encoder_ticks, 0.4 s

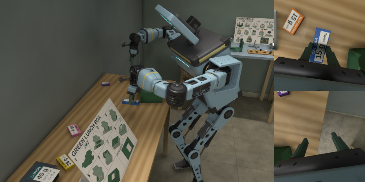R joints 105 106 -79 120 88 -80 26, 339 -540 135, 17 -4 -98, -19 -98 1, 72. L joints 114 21 -87 98 81 -84 42, 516 31 131, 17 -11 -98, -57 -82 -1, 41. Torso joints 415. Base. Camera 864 1210 904, -27 -82 -50, -95 32 -2
3242,3255,1149,3418,3050,1137,2346,72,3349,2292,1061,3166,2969,1088,2525,41,415,0,0,2048

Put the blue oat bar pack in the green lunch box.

3227,3183,1157,3383,3031,1135,2383,72,3349,2309,1066,3256,2963,1069,2614,36,415,0,0,2048
